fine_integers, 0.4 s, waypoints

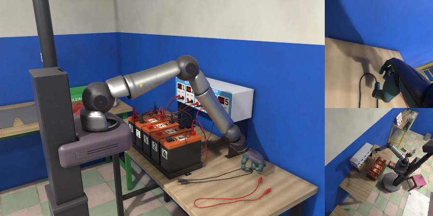R 682 -202 831, 3 5 -100, 80 -60 0, 14, tips 17 26 107, 17 67 108, 7 44 74, -10 40 66, -21 39 60. Base. Camera -217 -892 1502, 49 81 -32, 85 -53 -2
68233,-20172,83060,-27778,-13977,-801,1429,1680,2616,10693,1716,6726,10795,667,4364,7385,-981,3997,6611,-2146,3880,5954,0,0,0

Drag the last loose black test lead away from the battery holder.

68617,-19703,81127,-27803,-13990,-828,1426,1673,2609,10693,1708,6733,10790,667,4365,7395,-985,4012,6545,-2135,3873,5995,17,-5,0
